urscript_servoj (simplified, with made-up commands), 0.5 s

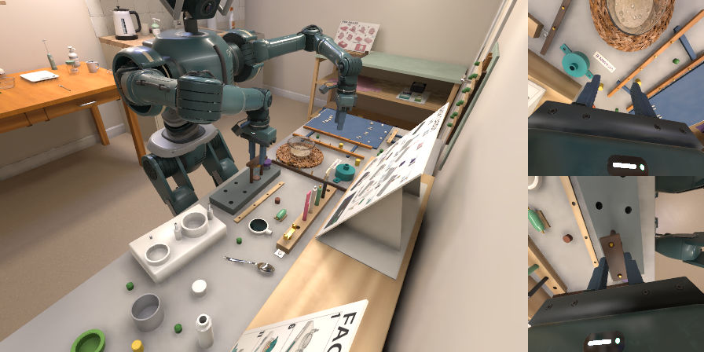R joints 100 15 -107 122 -89 72 15, 295 -9 109, 0 0 -100, -100 0 0, 29. L joints 112 63 -115 105 -82 82 70, 442 323 163, 1 -1 -100, -50 86 -1, 54. Torso joints 364. Base. Camera 741 -650 605, -44 68 -59, 82 57 4
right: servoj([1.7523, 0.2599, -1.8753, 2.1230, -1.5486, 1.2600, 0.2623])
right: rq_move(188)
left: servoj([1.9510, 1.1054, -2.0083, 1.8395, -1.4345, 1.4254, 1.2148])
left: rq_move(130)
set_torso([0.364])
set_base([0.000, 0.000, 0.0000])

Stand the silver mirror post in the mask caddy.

right: servoj([1.7701, 0.2583, -1.8872, 2.1266, -1.5385, 1.2448, 0.2618])
right: rq_move(155)
left: servoj([1.9523, 1.1053, -2.0076, 1.8391, -1.4332, 1.4272, 1.2146])
